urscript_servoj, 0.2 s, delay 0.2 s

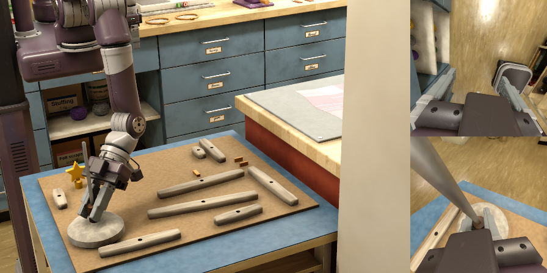R joints 88 53 43 74 64 -43 -12, -59 -647 70, -60 -44 -67, -60 80 0, 23. L joints 43 50 21 76 0 34 -43, 397 504 129, 0 0 -100, 0 -100 0, 94. Torso joints 752. Base. Camera -250 -1812 737, 35 85 -40, 92 -40 -5
servoj([1.5306, 0.9213, 0.7567, 1.2931, 1.1180, -0.7530, -0.2133]) # right
rq_move(193) # right
servoj([0.7497, 0.8648, 0.3598, 1.3273, 0.0002, 0.5911, -0.7499]) # left
rq_move(0) # left
set_torso([0.752])
set_base([0.000, 0.000, 0.0000])

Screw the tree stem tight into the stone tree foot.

servoj([1.5115, 0.9634, 0.7051, 1.2690, 1.2573, -0.7592, -0.2527]) # right
rq_move(252) # right
servoj([0.7488, 0.8628, 0.3604, 1.3292, -0.0008, 0.5902, -0.7482]) # left
set_base([0.000, 0.000, 0.0001])
